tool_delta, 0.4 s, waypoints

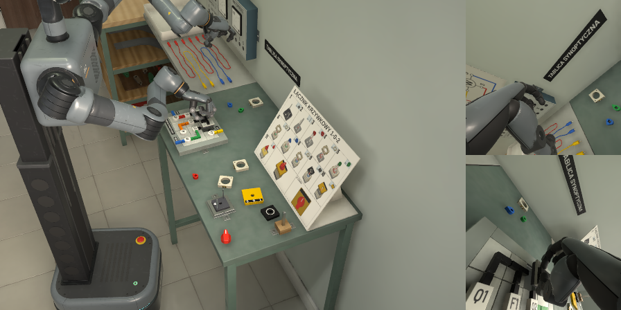R -114 1240 1568, 20 90 -39, 98 -18 9, 0, tips 17 36 107, 25 57 109, 6 45 67, -13 41 59. L -61 1000 1743, -10 94 33, -84 10 -53, 38, tips 17 -9 116, 27 -84 117, 6 -43 74, -13 -40 67. Camera 1292, 0 67 74, 100 1 0

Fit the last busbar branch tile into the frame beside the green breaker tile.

R506496513498499501501t501503499i500497498m500500500r500500500 L500500500t500500500i500500500m500500500r500500499
